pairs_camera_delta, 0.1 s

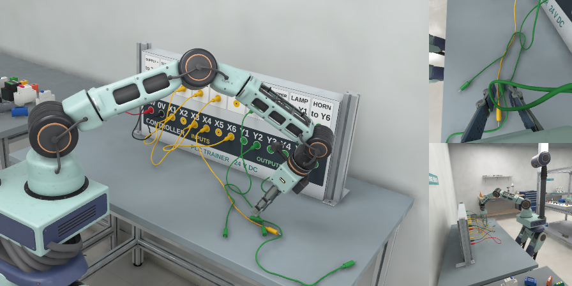R 130 179 1439, -46 64 61, 57 -31 76, 27. Base. Camera 796, 6 -91 -41

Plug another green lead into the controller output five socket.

position x=+0 y=+4 z=-1 rotation rx=+0.2 ry=-2.9 rz=-1.3 grip=-8 | base forward=+0 left=+0 turn_left=+0.0
